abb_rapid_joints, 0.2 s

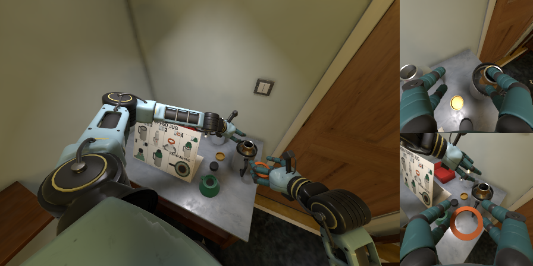R joints 21 18 -38 126 -146 72 -90, 449 48 316, 46 67 -58, 82 -57 0, 53, tips 19 -35 131, 19 34 131, -19 35 131, -19 -35 131. L joints 80 62 -100 107 -141 35 -35, 602 227 254, 73 -23 -65, -30 -95 0, 73, tips 19 45 131, 19 -45 131, -19 -44 131, -19 45 131. Torso joints 832. Base. Head 40 45. Camera 116 54 734, 54 45 -71, 64 -76 0
T_ROB_R: MoveAbsJ [20.6,17.9,-38.0,126.0,-146.0,72.2,-90.2], vmax, fine, tool0;
T_ROB_R: g_MoveTo 52.8;
T_ROB_R: Set_thumb [18.6,-34.7,131.2];
T_ROB_R: Set_index [18.6,34.4,131.2];
T_ROB_R: Set_middle [-18.6,35.5,131.2];
T_ROB_R: Set_ring [-18.6,-35.2,131.1];
T_ROB_L: MoveAbsJ [80.0,62.5,-99.9,106.9,-141.0,34.6,-35.3], vmax, fine, tool0;
T_ROB_L: g_MoveTo 73.2;
T_ROB_L: Set_thumb [18.6,44.9,131.0];
T_ROB_L: Set_index [18.6,-44.6,131.2];
T_ROB_L: Set_middle [-18.6,-44.5,131.4];
T_ROB_L: Set_ring [-18.6,44.9,131.2];
Set_torso [831.9];
Set_base [0.0,0.0,0.0];
Set_head [40.1,45.0];

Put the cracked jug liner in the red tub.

T_ROB_R: MoveAbsJ [20.7,17.9,-38.0,126.1,-145.9,72.3,-90.2], vmax, fine, tool0;
T_ROB_R: g_MoveTo 52.9;
T_ROB_R: Set_thumb [18.6,-34.8,131.3];
T_ROB_R: Set_index [18.6,34.6,131.5];
T_ROB_R: Set_middle [-18.6,6.5,124.2];
T_ROB_R: Set_ring [-18.6,-7.2,125.0];
T_ROB_L: MoveAbsJ [82.8,56.7,-103.4,102.4,-130.7,27.3,-48.4], vmax, fine, tool0;
T_ROB_L: g_MoveTo 73.5;
T_ROB_L: Set_thumb [18.6,45.0,131.0];
T_ROB_L: Set_index [18.6,-44.8,131.2];
T_ROB_L: Set_middle [-18.6,-44.7,131.4];
T_ROB_L: Set_ring [-18.6,45.4,131.2];
Set_base [-0.1,0.0,0.0];
Set_head [40.0,45.0];
